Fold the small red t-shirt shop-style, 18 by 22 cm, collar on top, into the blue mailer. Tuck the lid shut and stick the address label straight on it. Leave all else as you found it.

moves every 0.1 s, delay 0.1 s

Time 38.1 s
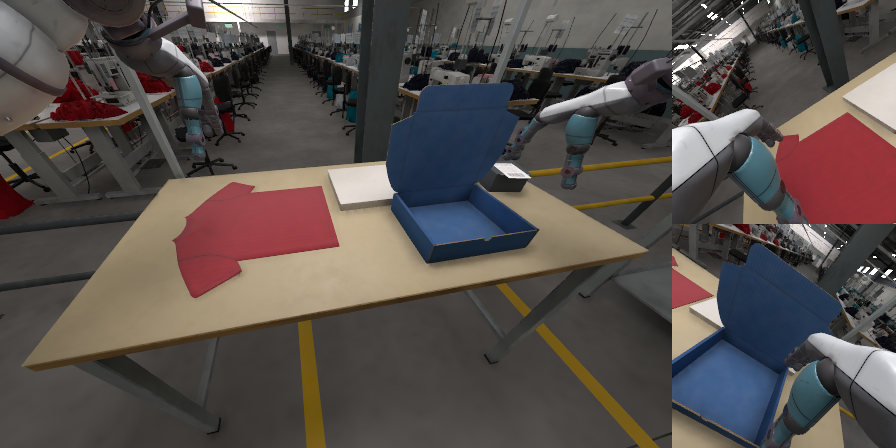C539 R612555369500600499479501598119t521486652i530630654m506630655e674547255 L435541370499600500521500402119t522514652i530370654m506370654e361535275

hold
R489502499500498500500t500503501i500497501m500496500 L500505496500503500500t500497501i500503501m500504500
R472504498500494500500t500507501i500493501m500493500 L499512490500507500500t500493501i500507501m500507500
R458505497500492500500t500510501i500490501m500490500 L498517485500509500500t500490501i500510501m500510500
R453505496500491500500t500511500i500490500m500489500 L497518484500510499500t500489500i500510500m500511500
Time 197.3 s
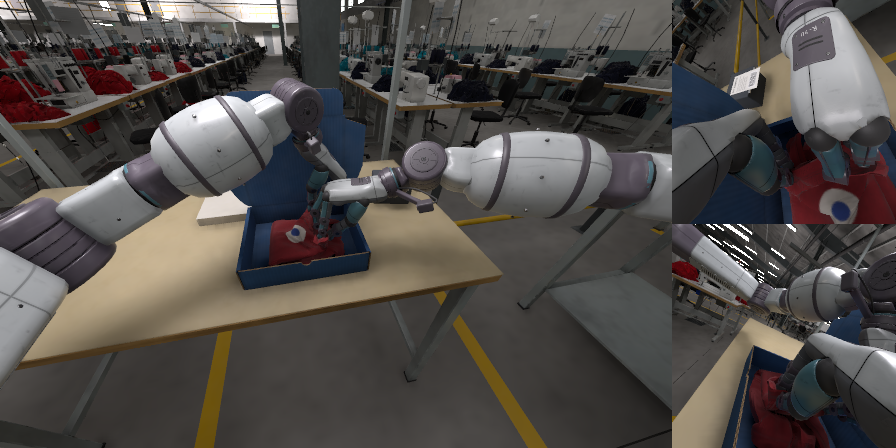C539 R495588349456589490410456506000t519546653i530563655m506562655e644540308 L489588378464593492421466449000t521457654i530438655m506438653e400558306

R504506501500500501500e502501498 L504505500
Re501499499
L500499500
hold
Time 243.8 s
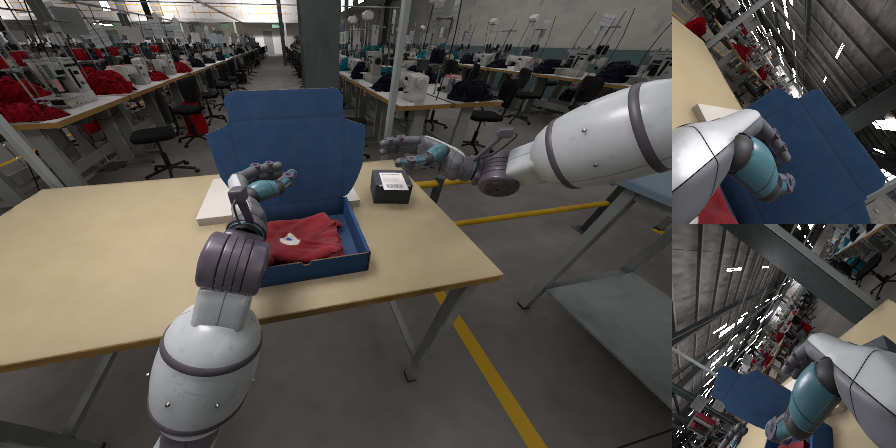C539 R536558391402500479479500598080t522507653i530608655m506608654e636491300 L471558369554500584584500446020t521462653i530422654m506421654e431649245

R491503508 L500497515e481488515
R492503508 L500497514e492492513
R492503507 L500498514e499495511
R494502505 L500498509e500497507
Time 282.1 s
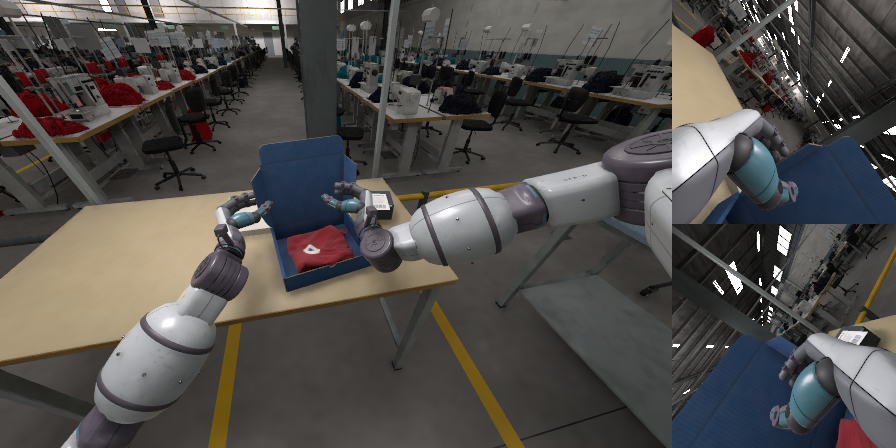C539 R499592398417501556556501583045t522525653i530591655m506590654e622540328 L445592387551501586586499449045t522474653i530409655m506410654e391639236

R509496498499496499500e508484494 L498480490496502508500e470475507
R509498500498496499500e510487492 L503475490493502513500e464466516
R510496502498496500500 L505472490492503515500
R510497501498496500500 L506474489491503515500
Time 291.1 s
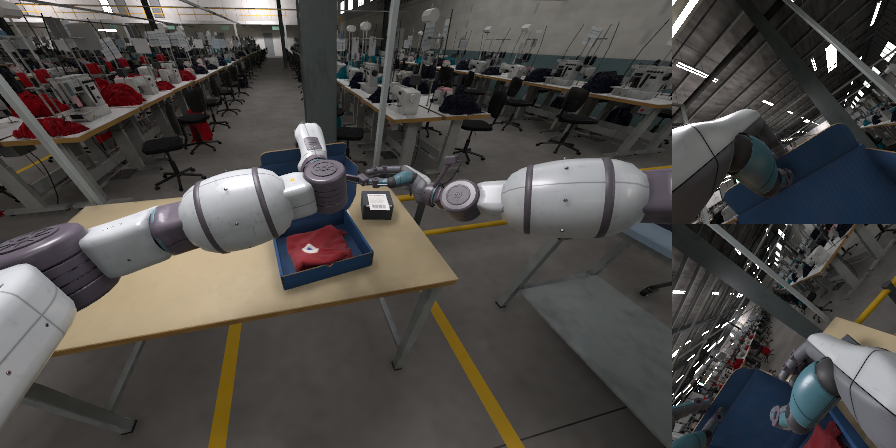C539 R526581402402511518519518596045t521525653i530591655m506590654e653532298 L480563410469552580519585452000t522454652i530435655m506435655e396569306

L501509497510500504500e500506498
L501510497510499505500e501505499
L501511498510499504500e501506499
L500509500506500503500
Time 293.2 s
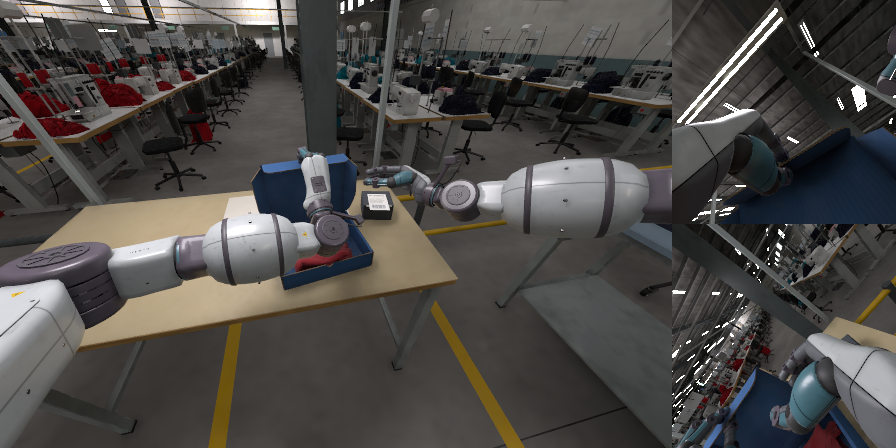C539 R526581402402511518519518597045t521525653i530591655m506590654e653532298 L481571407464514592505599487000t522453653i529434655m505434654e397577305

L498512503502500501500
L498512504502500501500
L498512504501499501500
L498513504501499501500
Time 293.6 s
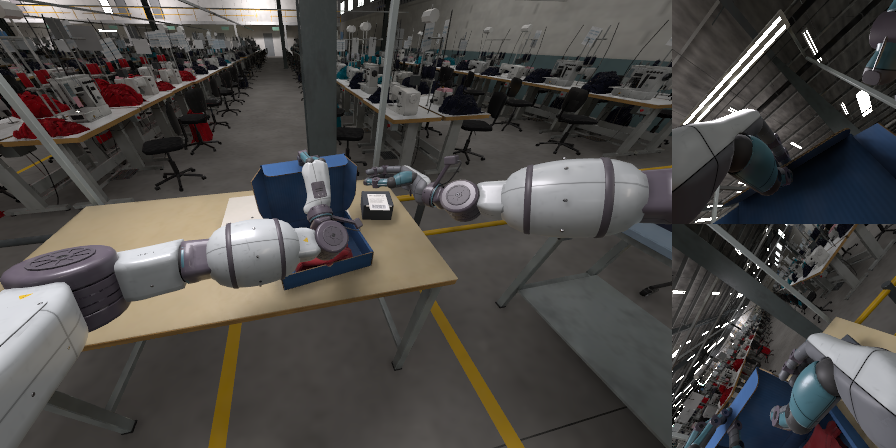C539 R526581402402511518519518597045t521525653i530591655m506590654e653532299 L481572407464509593504600492000t522453653i529434655m505433654e398578305

L498514504501500501500
Lt502484494i500514495
hold
hold
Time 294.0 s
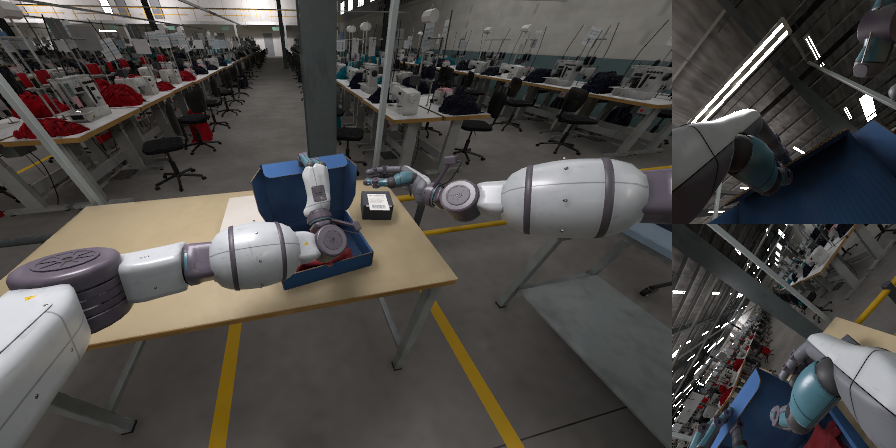C539 R526581402402511518519518597045t521525653i530591655m506590654e653532299 L481574408464505593502600496000t522453653i530432656m505432655e399579305

hold
R500501502 L499508503t500493497i499508497m501505498
L499507502t500501500i500501500m500501500
L499505502i500499500m500499500
L499503502t500501500
L499501501t500502500i500501499m500501499
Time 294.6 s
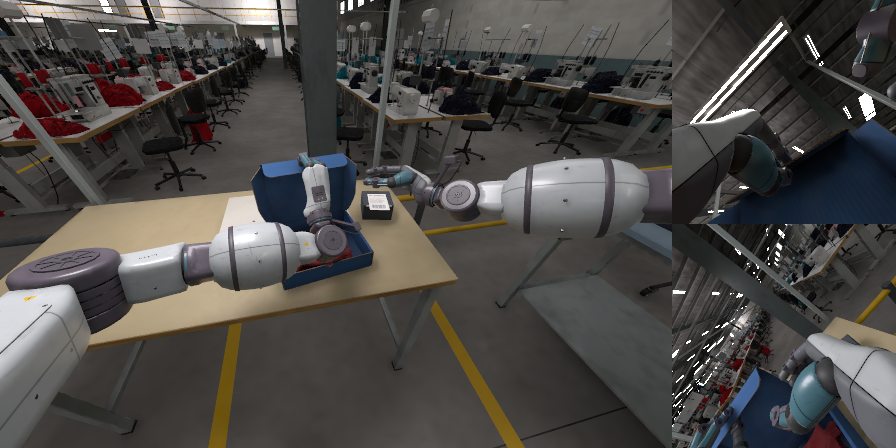C539 R526581402402511518519518596045t521525653i530591655m506590654e653532298 L481574407464506593502600495004t522453652i530429657m505429657e399579304

L499500501499499500500m500501499
L499500501t500505500i500498499m500498498
L499500501t500509500i499492498m500493498
L499500500t500512501i499489497m501489499
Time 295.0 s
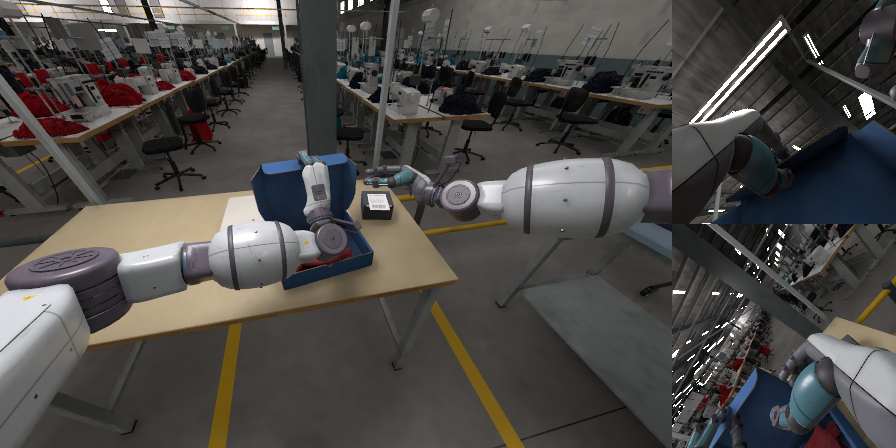C539 R526581402402511518519518596045t521525653i530591655m506590654e653532298 L481573407463506593502600494009t522455652i530426657m505426656e399579304

L499499500t500513501i499487497m501488498e499496501
L499498500t500512501i500486497m502487498
L500497500t500512500i500486497m502487497
L500497500t500509500i500493501m501490499
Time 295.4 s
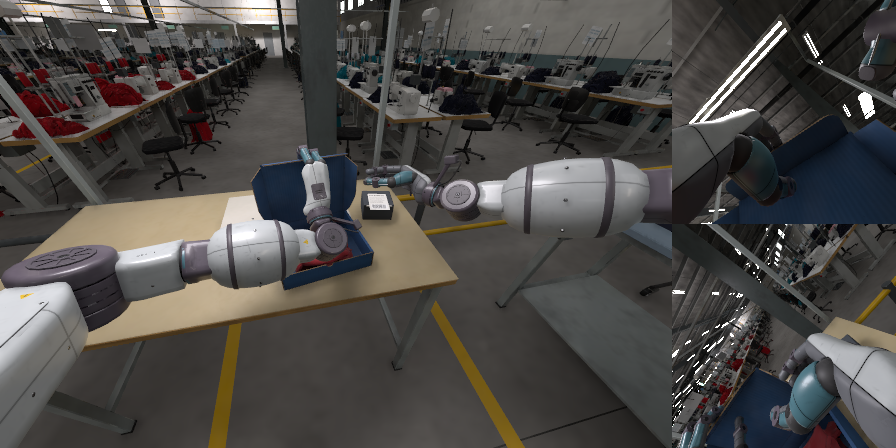C539 R526581402402511518519518596045t521525653i530591655m506590654e653532298 L481572407463507593502600494038t522470653i529411653m506411654e398578304

L501496498i500500502m499498501
L503495489499501497500t500501500i500504503m499503502
L506494479499502493500e495503496
L507493473499503492500e495503496
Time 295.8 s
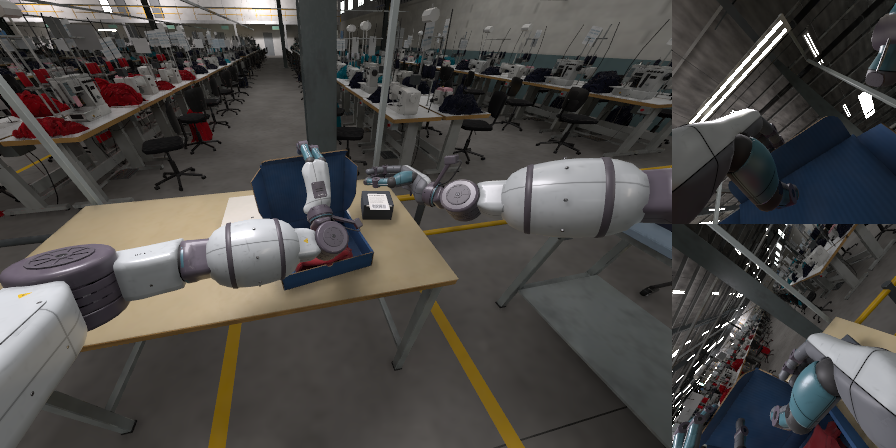C539 R526581402402511518519518596045t521525653i530591655m506590654e653532298 L482571405463508593504600493053t522478653i529405654m506404654e398578304

L507492472499503492500e496504496
L507493472498503492500m500501500
L506494474498502491500e499517493
L500497481498503490500e497525488
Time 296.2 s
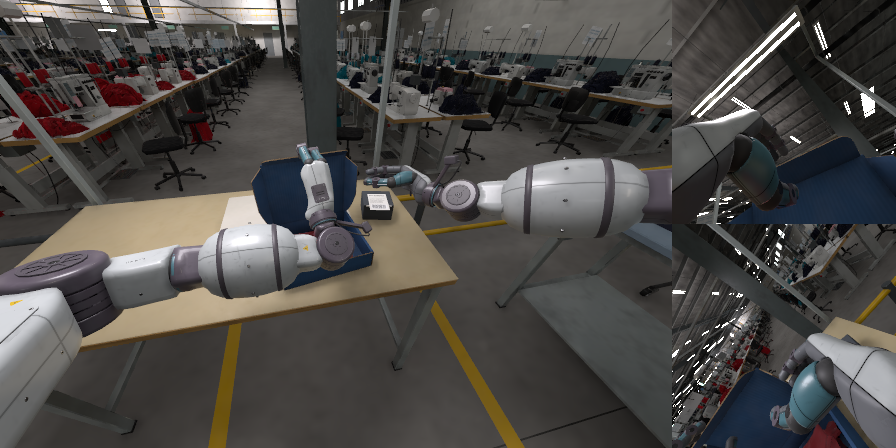C539 R526581402402511518519518596045t521525653i530591655m506590654e653532298 L485568394469514594515598491051t522477653i529407655m506406654e396580302

L493501488498504488500e493524485
L488503492499504487500e490516486
L488503492499504486500e490511488
L489504492498505486500
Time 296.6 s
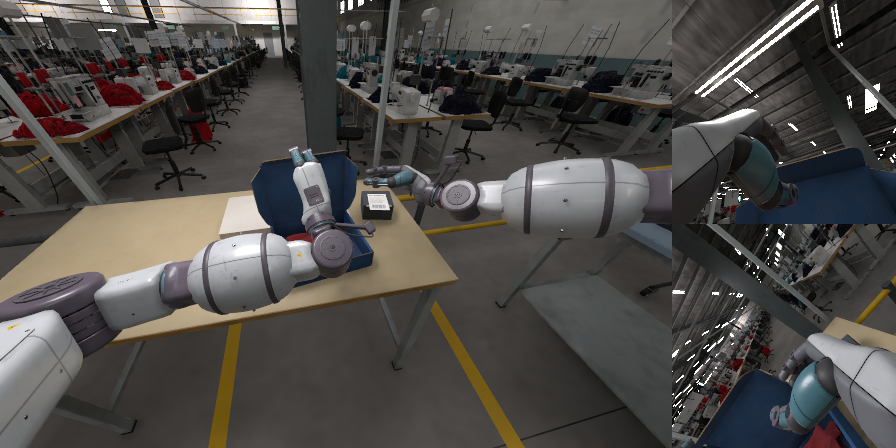C539 R526581402402511518519518596045t521525653i530591655m506590654e653532298 L483568388477521595531594486050t522477653i529407655m506407654e393588297

L489503492498505487500
L489504492498504487500
L489503492498504487500e489508487
L488503492497504486500e488507487
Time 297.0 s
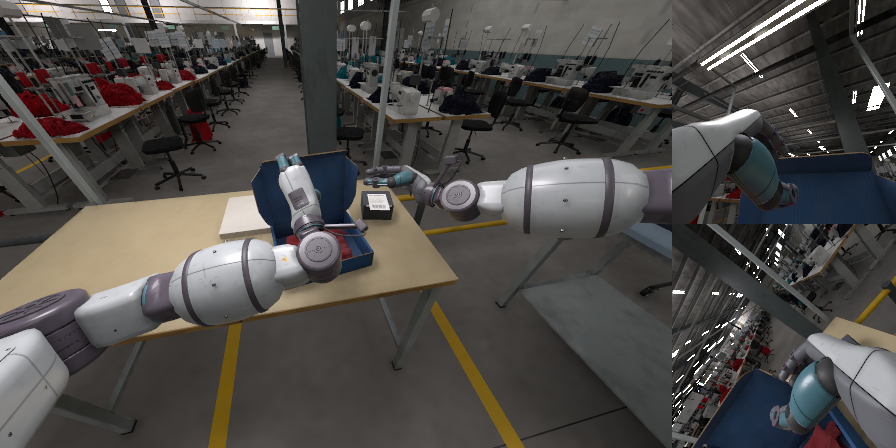C539 R526581402402511518519518596045t521525653i530591655m506590654e653532298 L479570384489527595547586481050t522477653i529407655m506407654e389593291

L489503492498505486500e488507486
L488504492498505486500
L488504493498504487500
L488504492497504487500
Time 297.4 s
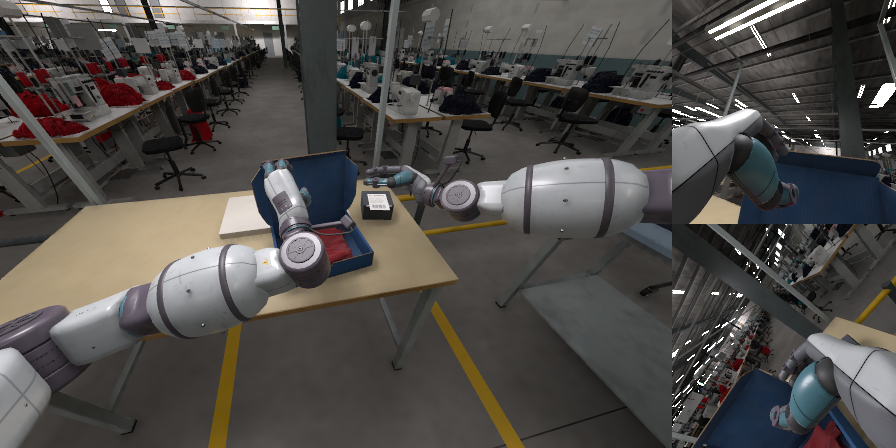C539 R526581402402511518519518596045t521525653i530591655m506590654e653532298 L475571381501532595562574474050t522477653i529407655m506407654e384596285

L489504492497505487500e487506484
L489503492498505486500e486504483
L488504493498504486500
L488504495498504487500
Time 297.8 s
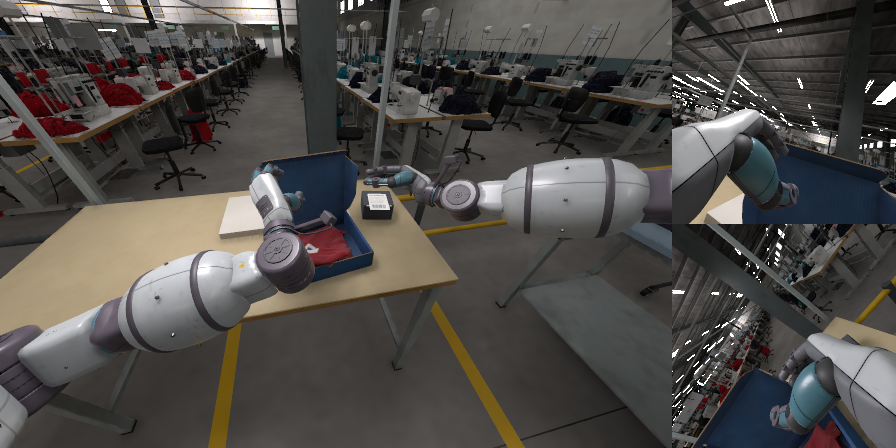C539 R526581402402511518519518596045t521525653i530591655m506590654e653532298 L471573378514534593573560467050t522477653i529407655m506407654e378599278

L488507497497505487500
L488506498498505486500e486503481
L487506498498504486500e485501482
L486506499498504487500
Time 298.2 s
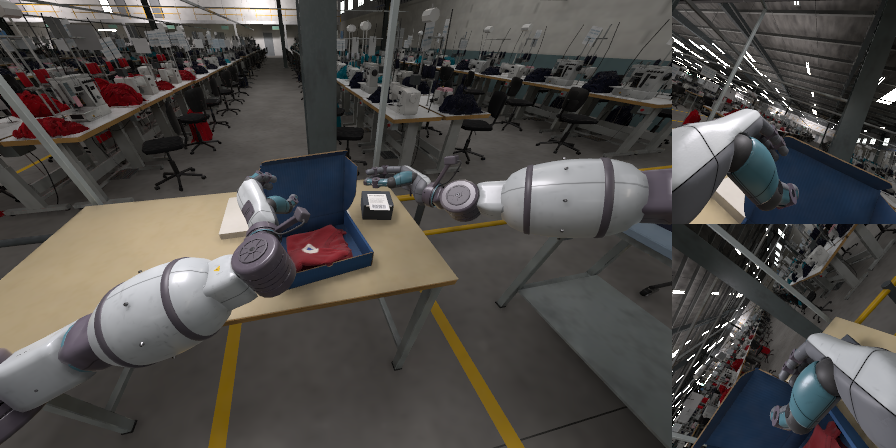C539 R526581402402511518519518596045t521525653i530591655m506590654e653532298 L466575376527533591581543460050t522477653i529407655m506407654e373601270

L487507499497505487500
L487506499497505487500
L488506498498505486500
L487506498498504486500e486499479
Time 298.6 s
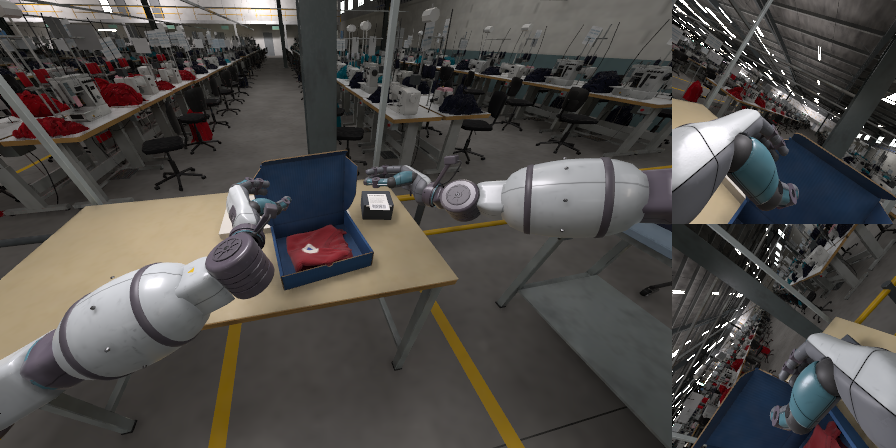C539 R526581402402511518519518596045t521525653i530591655m506590654e653532298 L461578375539530587585525453050t522477653i529407655m506407654e367602262

L487507498498504487500
L487506499498505487500
L488508499497505486500
L488507499497505486500
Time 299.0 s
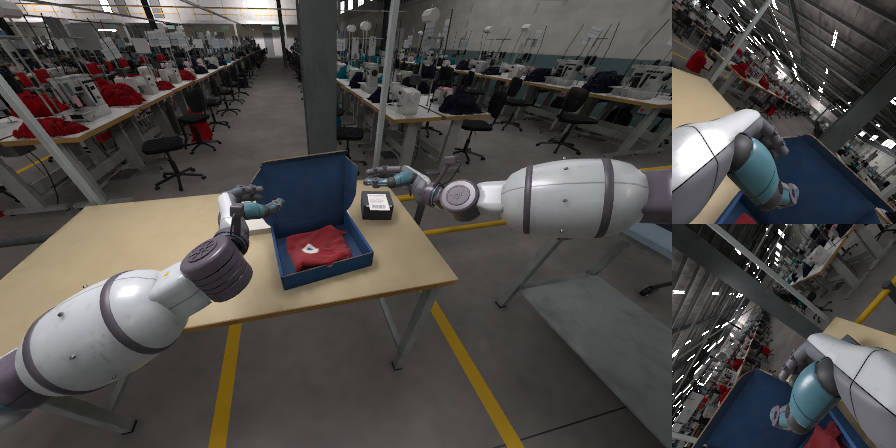C539 R526581402402511518519518596045t521525653i530591655m506590654e653532298 L457580375550523583585507447050t522477653i529407655m506407654e362602253

L487507498497505487500e492503478
L487506498498505487500e496511476
L488507498498504487500e500515477
L493505499499502492500e501510485
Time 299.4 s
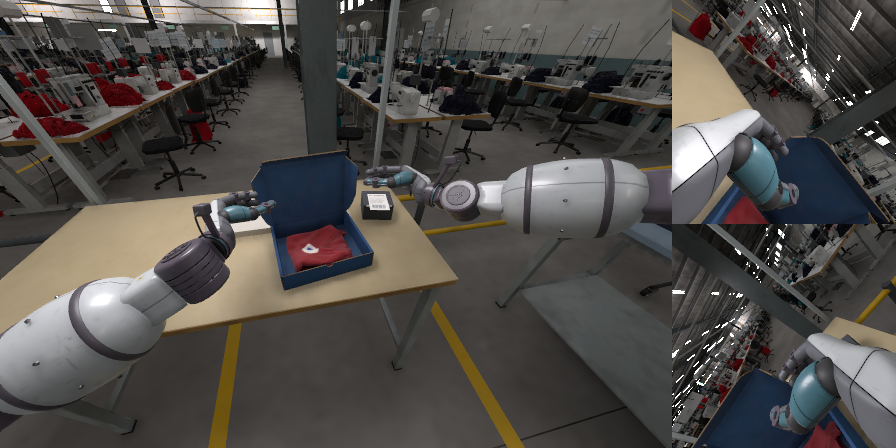C539 R526581402402511518519518596045t521525653i530591655m506590654e653532298 L452582374560515579580489441050t522477653i529407655m506407654e359604244

L498501500500501497500e501504495
hold
hold
Li500499500
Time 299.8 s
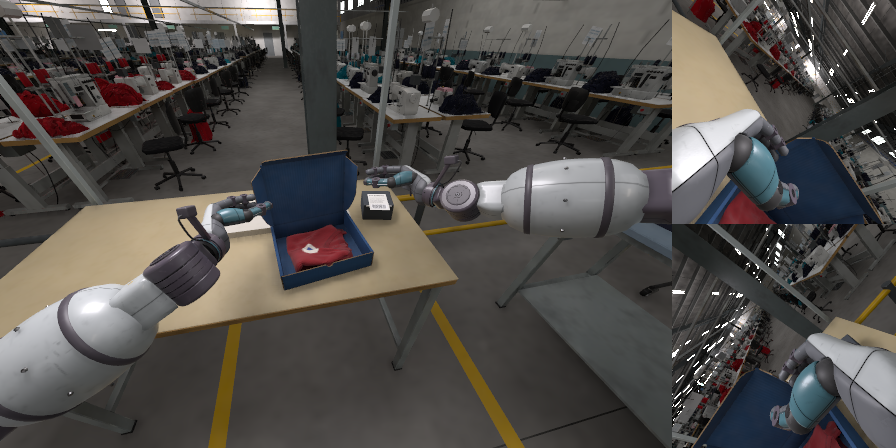C539 R526581402402511518519518596045t521525653i530591655m506590654e653532298 L450584373563512577578482440050t522477653i529407655m506407654e359606240

Lt519493501i501488500m500494502
Lt551467491i503457494m499474504
Lt564441472i506432477m500434493
Lt545422452i506437470m500427482
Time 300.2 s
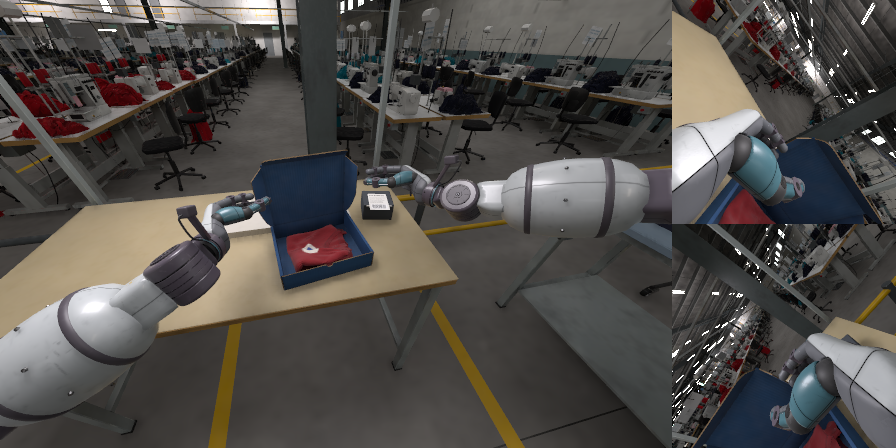C539 R526581402402511518519518596045t521525653i530591655m506590654e653532298 L450583373563511577578483440054t544469654i531391655m506398657e359606240

Lt502422444i505460473m501442475
Lt482449463
Lt480477485i501493492m500487489
Lt490495499m500490490
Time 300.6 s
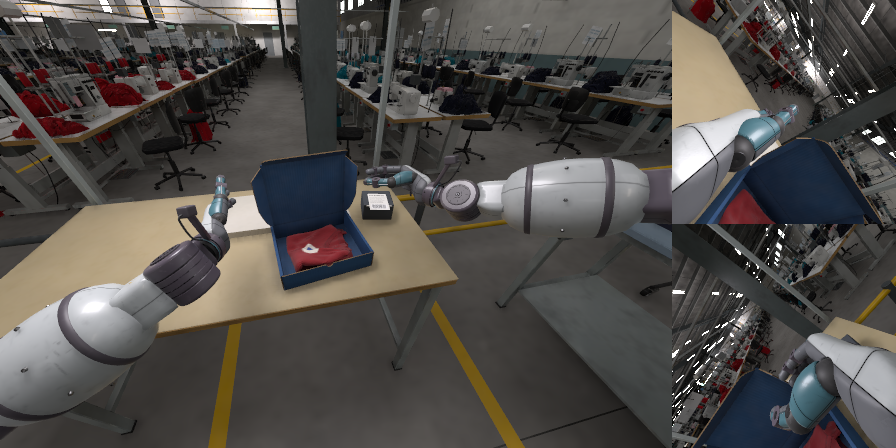C539 R526581402402511518519518596045t521525653i530591655m506590654e653532298 L450583373562511577578483440034t582378593i537326623m506320636e359606240

hold
Rt519506501i500512500m500506502 Lt498499500
Rt550532492i502541495m499523504
Rt563557473i505564482m499565496
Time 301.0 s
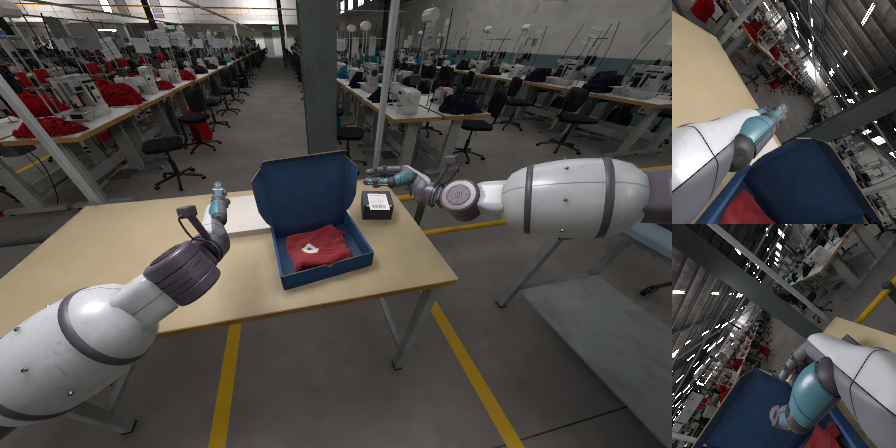C539 R526581402402511518519518596046t525526653i530593655m506592655e653532298 L450583373562511577578483440035t573372592i537323620m506311626e359606240

Rt545576452i507568468m500584476 Lt501500499
Rt502576444i505545470m501562475
Rt483550462i503520483m501528482
Rt486522483i501508492m501512488 Lt499500500
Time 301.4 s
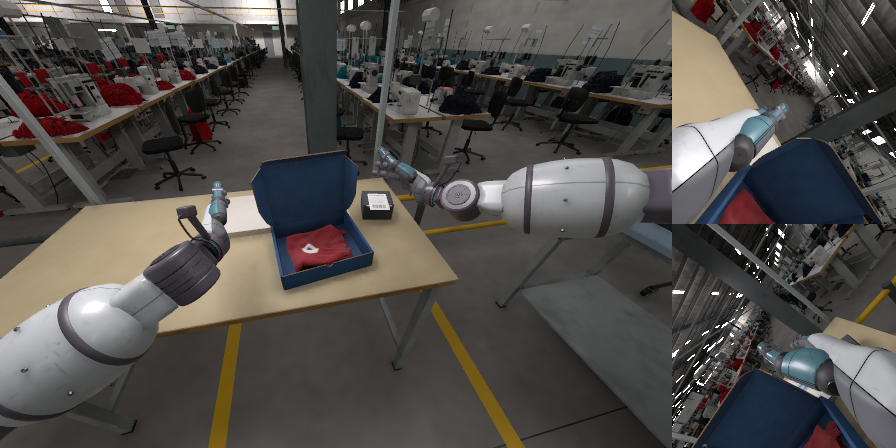C539 R526581402402511518519518596048t591604609i537670627m506675639e653532298 L450583373563511577578483440035t573372592i537323620m506311626e359606240

Rt492507496m500509491
R499500500t497503498m500507493 L500500501
R492500502t497501500 L504499507e510511506
R485500503500501499500 L508498513500499500500e520520512
